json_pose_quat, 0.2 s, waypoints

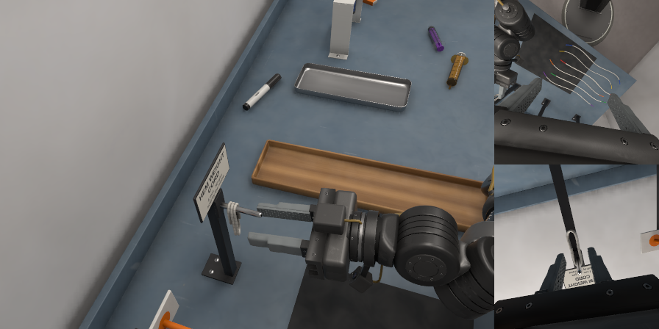R 493 -333 1053, 95 -28 -14, 28 96 0, 37. L 313 -48 1251, 0 0 -100, 0 100 0, 110. Camera 470 -19 1563, 6 -64 -77, -100 0 -9
{"right": {"position": [0.493, -0.333, 1.053], "rotation": [0.651, 0.107, 0.746, -0.092], "gripper": 0.037}, "left": {"position": [0.313, -0.048, 1.251], "rotation": [0.000, 0.000, -1.000, 0.000], "gripper": 0.110}}

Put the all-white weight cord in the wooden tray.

{"right": {"position": [0.520, -0.344, 1.053], "rotation": [0.647, 0.130, 0.743, -0.112], "gripper": 0.035}}
